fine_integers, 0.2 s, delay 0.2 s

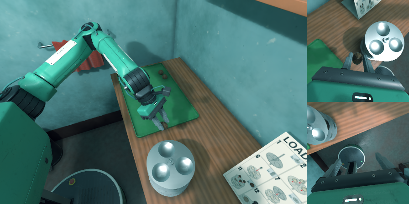R 451 -218 302, 0 0 -100, 0 -100 0, 110. L 591 137 197, 39 -35 -85, -67 -74 0, 33. Base. Camera 517 -195 706, 7 66 -74, 99 -16 -4
45114,-21776,30160,31406,3,-41,11000,59068,13657,19666,26599,-10189,7484,3303,0,0,0

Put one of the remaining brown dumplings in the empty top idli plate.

45124,-21836,30188,31416,3,-20,11000,58441,5352,21012,26555,-10189,7516,3140,-2,-8,-4
